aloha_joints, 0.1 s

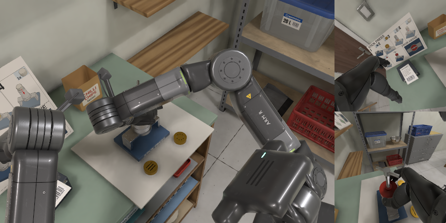R joints 144 13 -129 82 -75 115 13, 556 -240 171, 43 -43 -80, -71 -71 0, 53, tips 14 13 124, 24 81 125, 6 81 125, -10 42 56, -22 42 51. L joints 132 21 -76 72 79 -98 50, 602 92 297, 0 0 -100, -100 0 0, 96, tips 15 12 123, 21 -106 124, 4 -106 125, -13 -107 122, -28 -104 102. Torso joints 142. Base. Camera 199 254 858, 31 -58 -76, -87 -49 2
[2.297, 0.368, -1.331, 1.265, 1.379, -1.705, 0.867, 1.00, 0.015, 0.012, 0.123, 0.021, -0.106, 0.124, 0.004, -0.106, 0.125, -0.013, -0.107, 0.122, -0.028, -0.104, 0.102, 2.518, 0.232, -2.260, 1.440, -1.307, 2.012, 0.229, 0.55, 0.014, 0.013, 0.124, 0.024, 0.081, 0.125, 0.006, 0.081, 0.125, -0.010, 0.042, 0.056, -0.022, 0.042, 0.051, 0.142, 0.000, 0.000, 0.000]

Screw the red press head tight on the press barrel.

[2.298, 0.369, -1.330, 1.266, 1.380, -1.705, 0.867, 1.00, 0.015, 0.012, 0.123, 0.021, -0.106, 0.124, 0.004, -0.106, 0.125, -0.013, -0.107, 0.122, -0.028, -0.104, 0.102, 2.525, 0.196, -2.304, 1.389, -1.247, 2.006, 0.248, 0.40, 0.016, 0.029, 0.122, 0.023, 0.072, 0.124, 0.006, 0.072, 0.123, -0.010, 0.042, 0.056, -0.021, 0.041, 0.051, 0.142, 0.000, 0.000, 0.000]
